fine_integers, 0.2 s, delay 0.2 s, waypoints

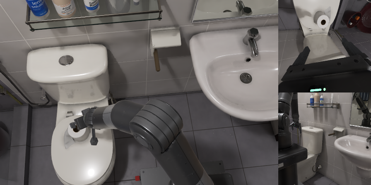R 474 -403 363, 37 -28 -89, 89 39 25, 110. Camera 261 -33 1511, -3 -38 -92, -99 10 -1
47388,-40331,36349,15186,21863,-250,11000

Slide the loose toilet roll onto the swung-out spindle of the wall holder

49563,-40689,26565,12420,21970,-667,11000
